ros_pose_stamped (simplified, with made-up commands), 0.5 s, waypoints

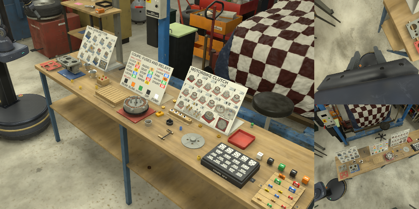R 259 273 323, 17 39 -90, 90 -43 -1, 43. Base. Camera 2526 -1493 1099, -42 73 -55, 87 50 0
pose: {position: {x: 0.2590, y: 0.2726, z: 0.3232}, orientation: {x: -0.825, y: -0.521, z: -0.183, w: 0.122}}
gripper: {position: 0.0434}
base: {forward: 0.0000, left: 0.0000, turn_left: 0.000}

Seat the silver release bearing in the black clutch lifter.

pose: {position: {x: 0.2591, y: 0.2729, z: 0.3230}, orientation: {x: -0.825, y: -0.521, z: -0.182, w: 0.121}}
base: {forward: 0.0153, left: 0.0966, turn_left: -0.051}
